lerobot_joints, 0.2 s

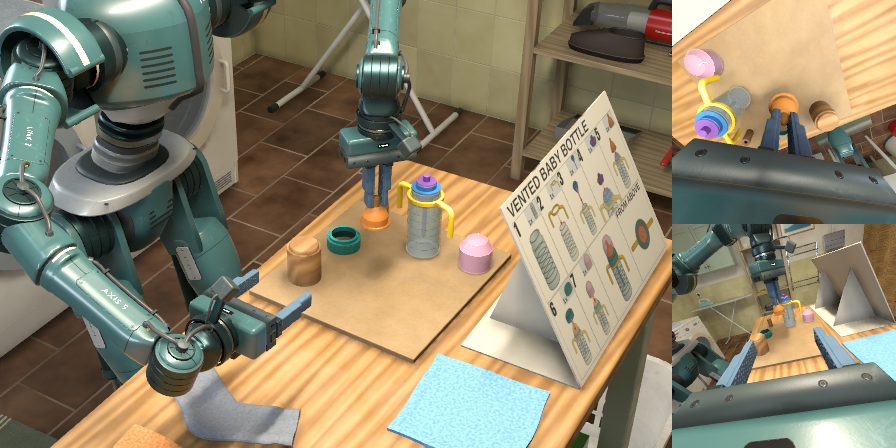R joints 74 54 -98 54 1 88 -111, 523 -278 1052, 1 100 -7, 100 -1 -1, 80. L joints 110 8 -115 77 115 -74 22, 502 9 1045, 0 -1 -100, -62 -79 1, 12. Torso joints 457. Base. Camera 1260 -1218 1951, -47 69 -55, 83 56 0
{"right_j1.pos": 74.4, "right_j2.pos": 53.5, "right_j3.pos": -97.7, "right_j4.pos": 53.9, "right_j5.pos": 1.3, "right_j6.pos": 87.9, "right_j7.pos": -111.5, "right_grip.pos": 73, "left_j1.pos": 109.5, "left_j2.pos": 8.4, "left_j3.pos": -115.3, "left_j4.pos": 76.9, "left_j5.pos": 115.4, "left_j6.pos": -73.5, "left_j7.pos": 22.3, "left_grip.pos": 10, "t1.pos": 457.3, "forward.pos": 0.0, "left.pos": 0.0, "turn_left.pos": 0.0}

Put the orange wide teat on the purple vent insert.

{"right_j1.pos": 74.3, "right_j2.pos": 53.6, "right_j3.pos": -97.7, "right_j4.pos": 54.0, "right_j5.pos": 1.3, "right_j6.pos": 87.9, "right_j7.pos": -111.5, "right_grip.pos": 73, "left_j1.pos": 113.3, "left_j2.pos": 13.6, "left_j3.pos": -115.4, "left_j4.pos": 77.7, "left_j5.pos": 117.4, "left_j6.pos": -77.4, "left_j7.pos": 20.6, "left_grip.pos": 0, "t1.pos": 458.0, "forward.pos": -0.1, "left.pos": 0.0, "turn_left.pos": 0.0}
